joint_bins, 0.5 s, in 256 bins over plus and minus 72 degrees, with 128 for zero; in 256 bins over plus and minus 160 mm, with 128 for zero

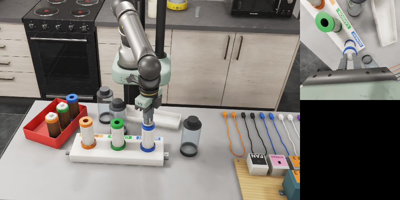R joints 4 43 27 71 -19 70 -37, 649 125 186, 0 0 -100, -87 50 0, 16. Torso joints 580. Base. Camera 1514 161 911, -81 -3 -59, -5 100 2

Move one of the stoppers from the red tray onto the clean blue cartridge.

128 129 127 129 128 126 128 0 127 128 128 128
